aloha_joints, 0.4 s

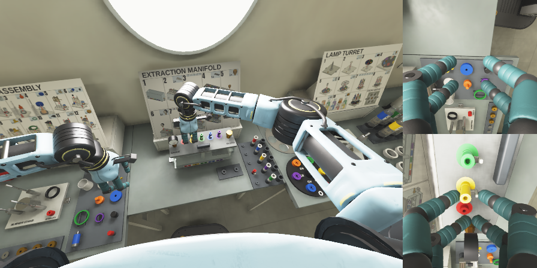R joints 73 9 -89 71 -101 81 51, 487 19 171, -5 6 -100, -98 -19 4, 21, tips 19 -19 131, 19 18 131, -19 10 128, -19 -6 128. L joints 105 75 -124 140 -102 75 -108, 317 244 220, 0 0 -100, -99 -12 0, 32, tips 19 24 131, 19 -24 131, -19 -24 131, -19 23 131. Torso joints 828. Base. Head -5 55. Camera 126 -5 717, 57 -5 -82, -9 -100 0
[1.841, 1.317, -2.158, 2.438, -1.784, 1.305, -1.889, 0.29, 0.019, 0.024, 0.131, 0.019, -0.024, 0.131, -0.019, -0.024, 0.131, -0.019, 0.023, 0.131, 1.276, 0.159, -1.554, 1.242, -1.767, 1.414, 0.898, 0.19, 0.019, -0.019, 0.131, 0.019, 0.018, 0.131, -0.019, 0.010, 0.128, -0.019, -0.006, 0.128, 0.828, 0.000, 0.000, 0.000, -0.089, 0.961]

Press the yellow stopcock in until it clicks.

[1.841, 1.317, -2.158, 2.438, -1.784, 1.305, -1.889, 0.28, 0.019, 0.024, 0.131, 0.019, -0.024, 0.131, -0.019, -0.023, 0.131, -0.019, 0.024, 0.131, 1.319, 0.173, -1.527, 1.283, -1.739, 1.463, 0.918, 0.25, 0.019, -0.022, 0.131, 0.019, 0.023, 0.131, -0.019, 0.021, 0.130, -0.019, -0.020, 0.131, 0.828, 0.000, 0.000, 0.000, -0.092, 0.960]
